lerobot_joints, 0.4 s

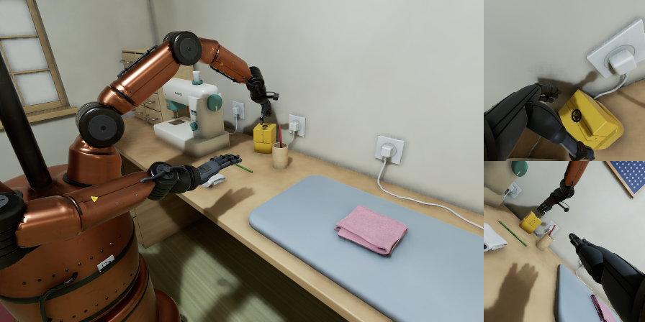R joints -6 96 59 97 -146 15 60, 267 387 108, -11 55 -83, 3 84 55, 25, tips 47 87 62, 22 120 81, 4 129 85, -15 122 81. L joints 81 32 -4 70 142 -31 -119, 54 817 145, 1 0 -100, 45 -89 0, 81, tips 12 18 99, 18 -96 100, 3 -98 101, -11 -97 98. Torso joints 23. Camera 845 -27 523, -67 59 -44, 68 74 -5
{"right_j1.pos": -6.2, "right_j2.pos": 96.3, "right_j3.pos": 58.8, "right_j4.pos": 97.2, "right_j5.pos": -145.9, "right_j6.pos": 14.5, "right_j7.pos": 59.9, "right_grip.pos": 31, "right_thumb_x.pos": 46.6, "right_thumb_y.pos": 87.4, "right_thumb_z.pos": 62.4, "right_index_x.pos": 22.4, "right_index_y.pos": 120.3, "right_index_z.pos": 80.9, "right_middle_x.pos": 4.0, "right_middle_y.pos": 129.0, "right_middle_z.pos": 85.4, "right_ring_x.pos": -14.7, "right_ring_y.pos": 121.9, "right_ring_z.pos": 81.4, "left_j1.pos": 80.8, "left_j2.pos": 32.0, "left_j3.pos": -4.0, "left_j4.pos": 70.4, "left_j5.pos": 141.8, "left_j6.pos": -31.2, "left_j7.pos": -118.8, "left_grip.pos": 100, "left_thumb_x.pos": 12.2, "left_thumb_y.pos": 17.6, "left_thumb_z.pos": 99.0, "left_index_x.pos": 17.5, "left_index_y.pos": -96.3, "left_index_z.pos": 99.7, "left_middle_x.pos": 3.1, "left_middle_y.pos": -98.1, "left_middle_z.pos": 101.0, "left_ring_x.pos": -10.6, "left_ring_y.pos": -97.5, "left_ring_z.pos": 97.6, "t1.pos": 23.1}

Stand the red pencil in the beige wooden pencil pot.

{"right_j1.pos": -6.2, "right_j2.pos": 96.3, "right_j3.pos": 58.8, "right_j4.pos": 97.2, "right_j5.pos": -145.9, "right_j6.pos": 14.5, "right_j7.pos": 59.9, "right_grip.pos": 30, "right_thumb_x.pos": 47.6, "right_thumb_y.pos": 87.3, "right_thumb_z.pos": 62.7, "right_index_x.pos": 22.4, "right_index_y.pos": 120.4, "right_index_z.pos": 80.8, "right_middle_x.pos": 4.1, "right_middle_y.pos": 129.4, "right_middle_z.pos": 85.2, "right_ring_x.pos": -14.3, "right_ring_y.pos": 121.4, "right_ring_z.pos": 81.9, "left_j1.pos": 73.6, "left_j2.pos": 17.4, "left_j3.pos": -8.4, "left_j4.pos": 90.5, "left_j5.pos": 133.6, "left_j6.pos": -28.8, "left_j7.pos": -108.0, "left_grip.pos": 100, "left_thumb_x.pos": 12.1, "left_thumb_y.pos": 17.3, "left_thumb_z.pos": 99.0, "left_index_x.pos": 17.5, "left_index_y.pos": -96.8, "left_index_z.pos": 99.6, "left_middle_x.pos": 3.2, "left_middle_y.pos": -98.2, "left_middle_z.pos": 100.9, "left_ring_x.pos": -10.6, "left_ring_y.pos": -97.7, "left_ring_z.pos": 97.5, "t1.pos": 23.1}
